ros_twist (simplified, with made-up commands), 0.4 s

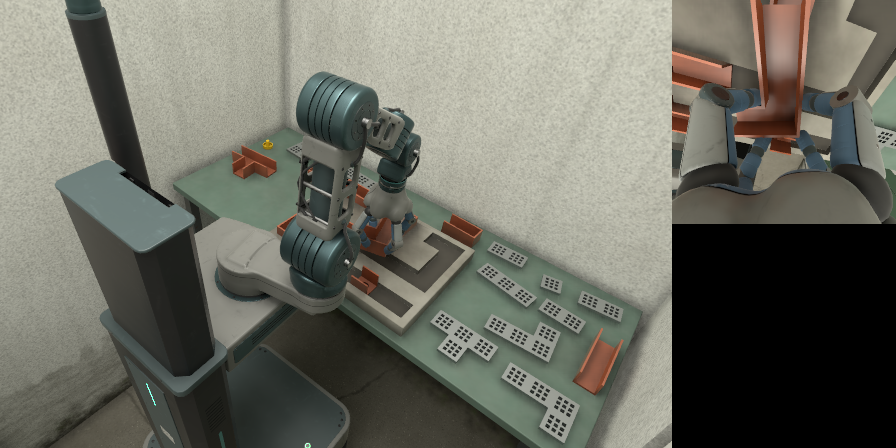R 347 -151 109, 0 1 -100, -52 -86 0, 65, tips 0 -47 157, 40 0 156, 0 37 156, -39 0 156. Base. Camera -384 -527 857, 61 43 -66, 62 -78 6

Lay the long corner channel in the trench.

twist: {linear: {x: 0.014, y: -0.234, z: -0.029}, angular: {x: 0.00, y: 0.00, z: -0.53}}
gripper: {position: 0.051}
thumb: {thumb_x: 0.000, thumb_y: 0.000, thumb_z: 0.000}
index: {index_x: 0.000, index_y: -0.003, index_z: 0.000}
middle: {middle_x: 0.000, middle_y: 0.003, middle_z: 0.003}
ring: {ring_x: 0.000, ring_y: -0.003, ring_z: 0.000}
cmd_vel: {linear: {x: 0.000, y: 0.000}, angular: {z: 0.000}}
